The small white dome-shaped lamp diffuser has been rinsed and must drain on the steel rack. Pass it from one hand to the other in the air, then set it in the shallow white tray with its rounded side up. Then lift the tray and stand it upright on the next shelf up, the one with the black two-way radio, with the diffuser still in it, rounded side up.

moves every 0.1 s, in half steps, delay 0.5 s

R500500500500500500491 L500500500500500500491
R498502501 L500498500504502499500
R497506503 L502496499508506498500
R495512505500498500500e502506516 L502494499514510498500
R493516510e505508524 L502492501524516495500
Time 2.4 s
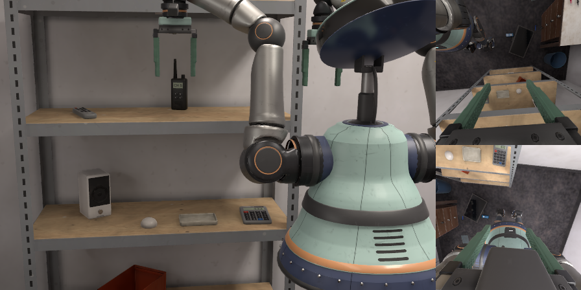C510 R570521598500600500599500514080e629490571 L472515584500600500401500486080e528490556

R489522513499496502500 L504492505532522495500
R487526514499496502500 L502494508538526495500e508492471
R488530516498496501500 L501498512541530499500e516500489
R487530518500496500500 L499504517540530503500e516502498
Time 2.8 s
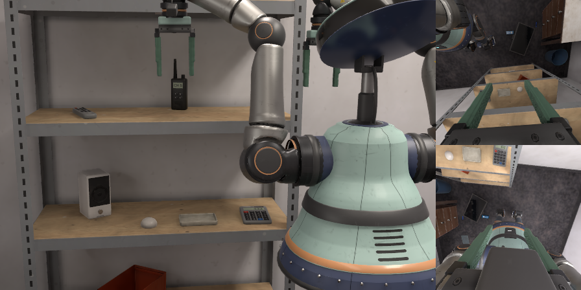C510 R570522598500600500599500514071e629490571 L473514584501600504401502489071e528489555

R484530517501494502500 L496514524541530507500e514502498
R485530515499494502500 L493522527540530509500e515500500
R485530515499496502500 L492530531539532514500e511500501
R486530516501496502500 L490540538537530521500e509500502
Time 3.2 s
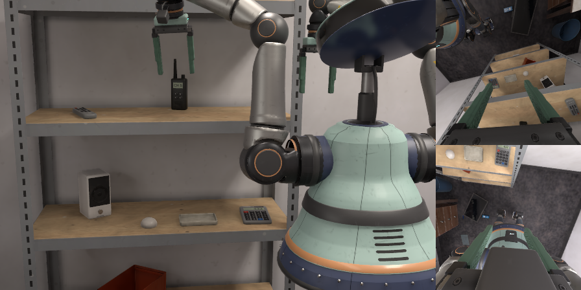C510 R567527601499600499599501517071e630492576 L473513585507596528400505507071e529487548

R485530515501496502500 L486552546534530526500e509506516
R485528515499496502500 L485560550530528531500e506512542
R487528514499496502500 L482570553525526537500e506518565
R487528514499496502500 L482576555518524543500e505526577
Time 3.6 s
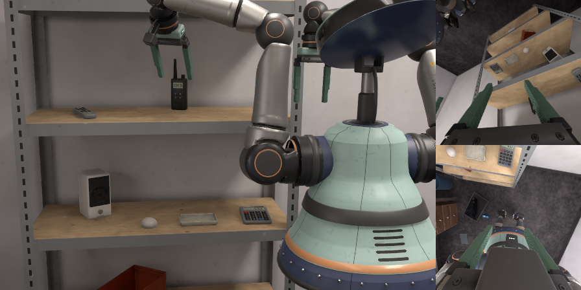C510 R564534605498600498598502521071e629494579 L472516590512583555405493531071e532488547

R489526512499496502500 L482580553513524546500e506530571
R489526512501496502500 L480584554510522549500
R488524510501498502500 L479584552506522550500
R490522509499498502500 L481584551502520549500
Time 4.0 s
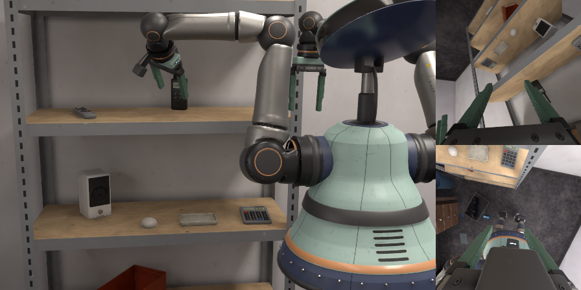C510 R561541608497600498597504524071e627495582 L469528600510569572418465545071e534489552

R490522509499496502500 L481582549500520550500e496522538
R490522509 L480580547497522549500e490520532
R490520507501498502500 L480580545495522549500e486526539
R490520509501498502500 L481580543495522547500
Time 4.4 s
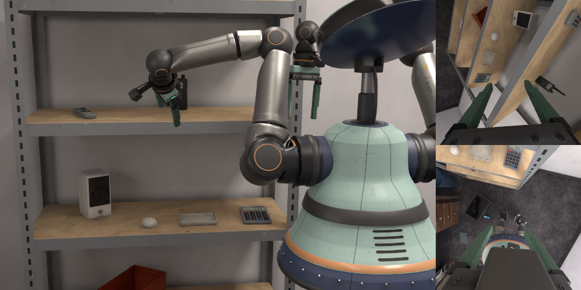C510 R558546611495600497596505526071e626497585 L464546613500564577444436553071e535494566

R491520511499496502500 L482576540495524547500
R490522509499496502500 L479576537493526548500
R490520507499498502500 L479572535494528545500
R490520507499498502500 L480570533496530543500
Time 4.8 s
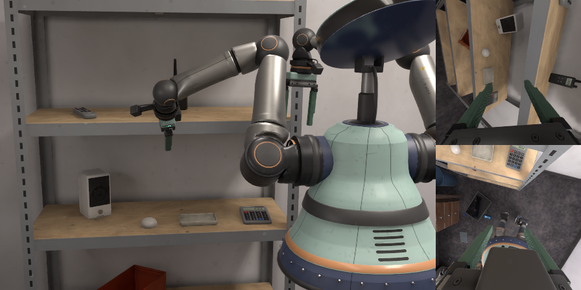C510 R556551612494600496596507528071e625499588 L460565623489562578480422560071e533499575

R490522507501496504500 L480568531496530543500
R490522509501496504500 L481566528496530543500e474562539
R490522509499498502500 L481564528496532543500
R488524508499498502500e491508507 L479562529497534542500
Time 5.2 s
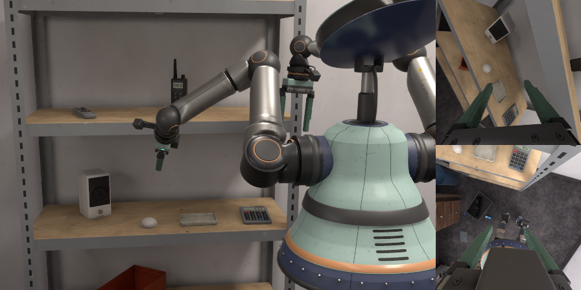C510 R554556615492600496595509531071e624501590 L455582632481560577520425563071e529509586

R486528508499496504500e492508509 L480564526497534542500
R484530509499496504500e493512512 L480564524499534540500
R483534513499496504500e490516517 L480564526501534539500
R477540515499494504500e488520518 L480566526501532541500
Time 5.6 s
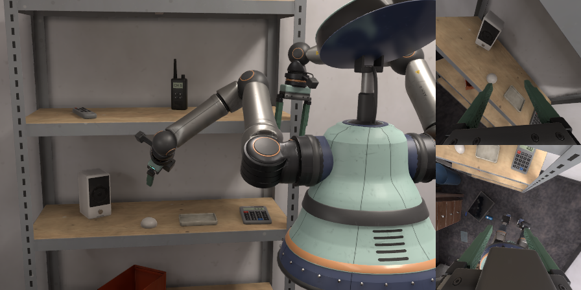C510 R552561616490599495594511533071e624503593 L451597639480557580556440557071e523522596

R471550515500494506500e481526520 L481564528501530539500
R467556516500494506500e474532520 L483560528502526535500
R457566518499494504500 L485556527502520529500
R448576521501492504500 L487552529502516522500
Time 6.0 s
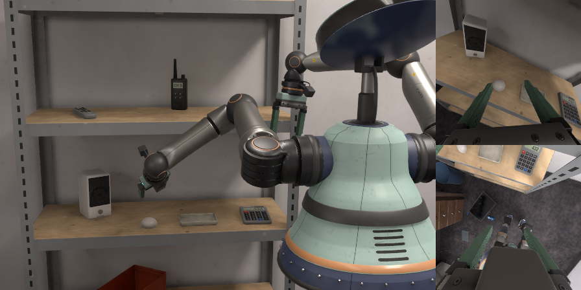C510 R548567618487599494593514535071e622505595 L446611645485553584584463539071e516539603

R447576519501492504500e454564528 L491546527502512514500
R451570516501494502500e458566522 L492538523500506508500
R460552513502496501500e465558516 L496524516502502506500
R474534510e477540508 L498516509501502504500
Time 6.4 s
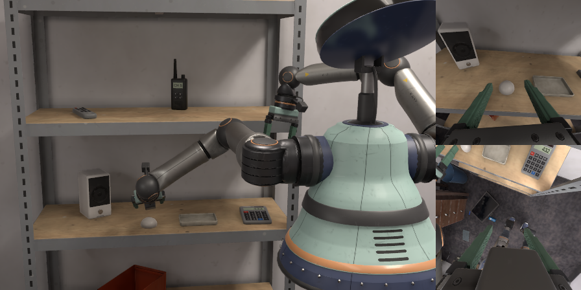C510 R542579622484598493590518539071e618511599 L443625651489548587597488519071e510556605

R487520504 L500508506
hold
hold
R500498500
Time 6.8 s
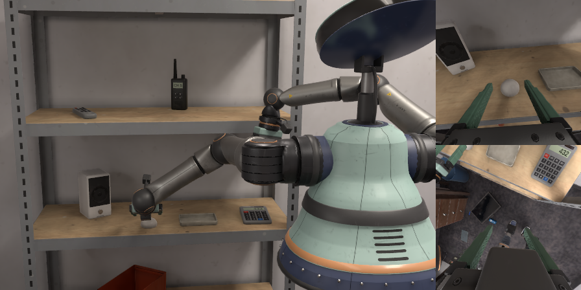C510 R530595626483598492588519544071e608525605 L441635656491546588599498511071e506567603

hold
R500500500500498500500 L501502502500500500497
L502506506
L501514512
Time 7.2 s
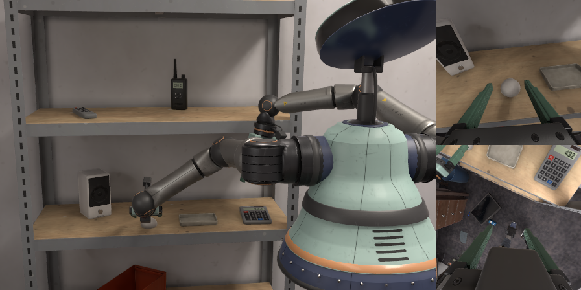C510 R528598627483598493588519544071e604530606 L441636657491546589599499510071e505569603

L502524520
L501528525501500502500
L500528523
L499522519501500502497
L499516513
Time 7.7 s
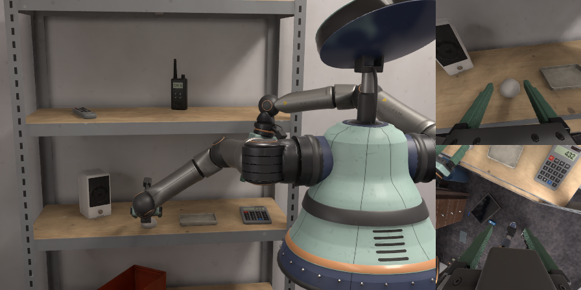C510 R528598627483598493587519545071e604530606 L441637658491546589599499510068e505570603

L498510509500500500497
L499508504
L501504502500500500497
hold
